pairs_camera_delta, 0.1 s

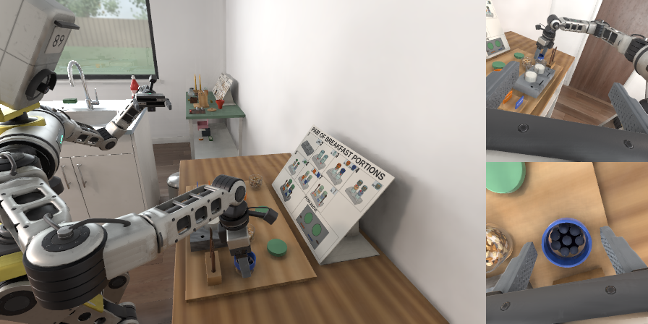R 3 244 612, 17 88 45, 9 44 -89, 78. L -350 -217 943, 44 47 -77, -89 11 -44, 110. Base. Camera 544, 2 -90 -44

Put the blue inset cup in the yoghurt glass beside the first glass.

R: position x=+0 y=+0 z=+0 grip=-36
